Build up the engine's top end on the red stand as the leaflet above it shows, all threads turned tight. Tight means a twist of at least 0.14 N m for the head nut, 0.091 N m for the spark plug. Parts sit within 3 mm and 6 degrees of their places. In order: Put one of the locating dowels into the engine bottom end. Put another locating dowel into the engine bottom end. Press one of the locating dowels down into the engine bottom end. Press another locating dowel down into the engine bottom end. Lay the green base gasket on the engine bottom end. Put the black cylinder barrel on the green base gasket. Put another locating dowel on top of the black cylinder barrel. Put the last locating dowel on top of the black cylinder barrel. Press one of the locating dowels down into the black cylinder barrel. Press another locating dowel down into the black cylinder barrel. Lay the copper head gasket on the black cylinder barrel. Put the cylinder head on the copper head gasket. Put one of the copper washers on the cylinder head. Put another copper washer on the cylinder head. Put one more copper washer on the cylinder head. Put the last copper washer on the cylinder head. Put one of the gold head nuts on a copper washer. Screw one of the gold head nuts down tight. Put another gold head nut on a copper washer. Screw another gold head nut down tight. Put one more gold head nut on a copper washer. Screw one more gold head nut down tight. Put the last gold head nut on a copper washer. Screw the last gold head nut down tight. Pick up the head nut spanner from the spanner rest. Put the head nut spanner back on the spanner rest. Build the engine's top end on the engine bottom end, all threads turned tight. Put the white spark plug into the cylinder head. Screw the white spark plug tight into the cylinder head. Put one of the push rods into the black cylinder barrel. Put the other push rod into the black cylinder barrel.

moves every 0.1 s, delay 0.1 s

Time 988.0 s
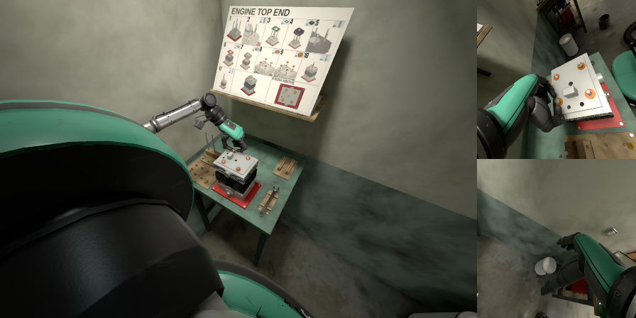C545 R644536223501600500568499573096t515488623i521606624m504606625r487607622l472604602e601550154 L493615373499600499405500531010t518470607i518435608m507456574r490459566l479461559e418564321 E543545

Le502506498
Le506517494
Le512526492
Le515528491
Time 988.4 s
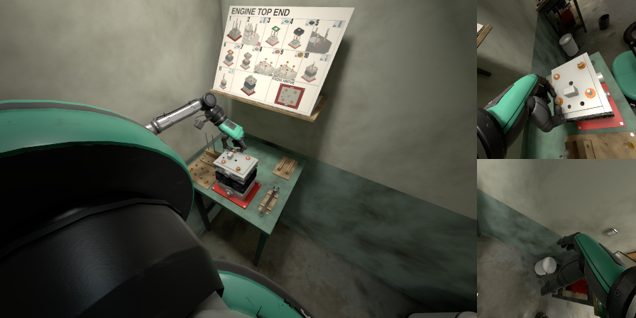C545 R644536223501600500568499573096t515488623i521606624m504606625r487607622l472604602e601550154 L493615373500600499405500531010t518470607i518435608m507456574r490459566l479461559e420567320 E543545

L500500500e518528491
Le518525491
hold
hold
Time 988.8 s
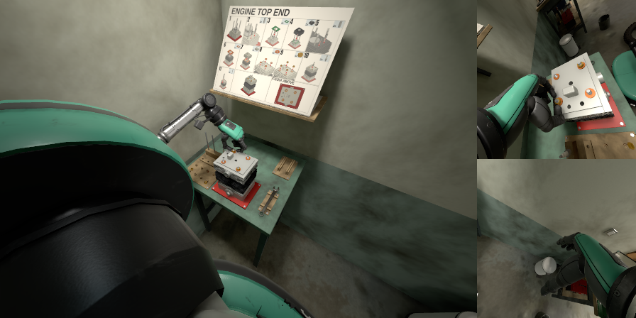C545 R644537223501600500568499573096t515488623i521606624m504606625r487607622l472604602e601550154 L493615373500600499405500531010t518470607i518435608m507456574r490459566l479461559e426579317 E543545

hold
L500500500500499501500
L499500500500492500500e498505494
L499499500501484500500
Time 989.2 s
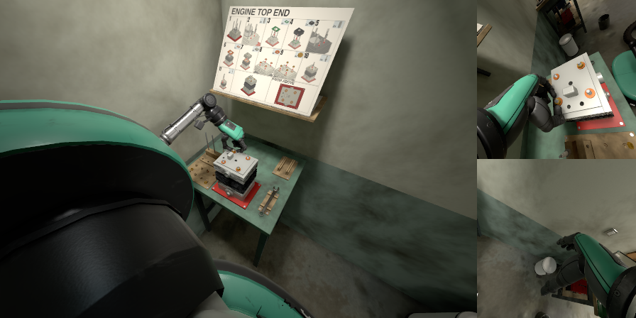C545 R644537223501600500568499573096t515488623i521606624m504606625r487607622l472604602e601550154 L493615373499600499405499531010t518470607i518435608m507456574r490459566l479461559e427579316 E543545

L499500500500474500500
L499500500500469500500
L498500500500471500500
L498499500500478500500t500497500i500503500
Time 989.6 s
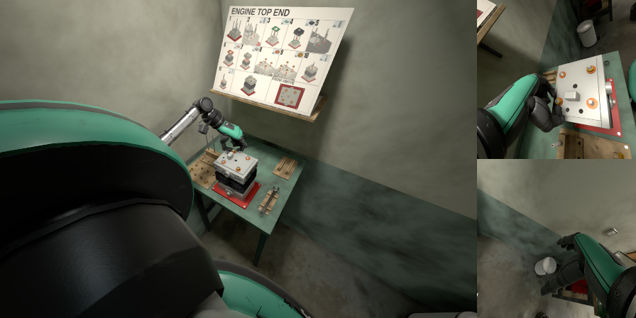C545 R644537223501600500568499573096t515488623i521606624m504606625r487607622l472604602e601550154 L493615373499600499400499499010t518470606i518435608m507456574r490459566l479461559e424583310 E543545

L499499500500488500500t500495500i501505500
Li501505500
Li501505500
L500500500500500500500i500505500
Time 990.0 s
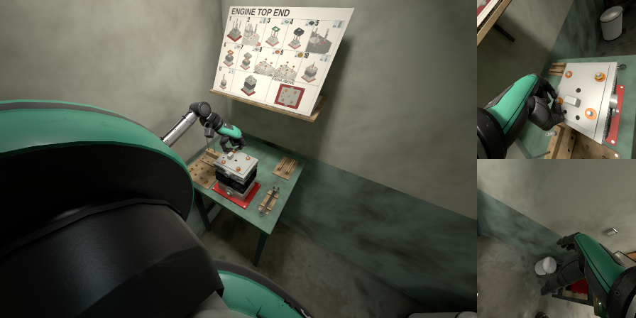C545 R644537223501600500568499573096t515488623i521606624m504606625r487607622l472604602e601550154 L493615373499600500402499478004t518466607i518440608m507456574r490459566l479461559e422585306 E543545

Lt500502499i500501499
Lt500500498i500503497m500500499r500500499l500499499
Lt501497497i501505496m500500497r500500497l501500497
L500500500500502500500t501496498l501499497
L500500500500509500500t500496499i501506498m500500497r500500497
L501500500500519500500t500496499m500500497r500500497l501500498
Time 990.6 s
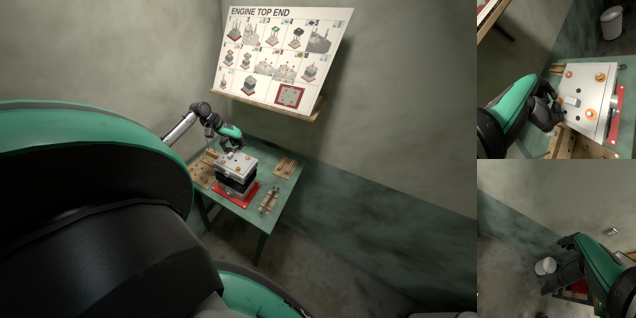C545 R644537223501600500568499573096t515488623i521606624m504606625r487607622l472604602e601550154 L493615373499600500402499479002t518466605i518442607m507456571r490459563l479461557e422585306 E543545

L501501499500531500500m500500497l500500498
L502501499500541500500t500495498i501507497m500500497r500500497l500500498
L502501499500546500500m500500497l500500498
L502501499500547500500m500500497r499499497l500499498
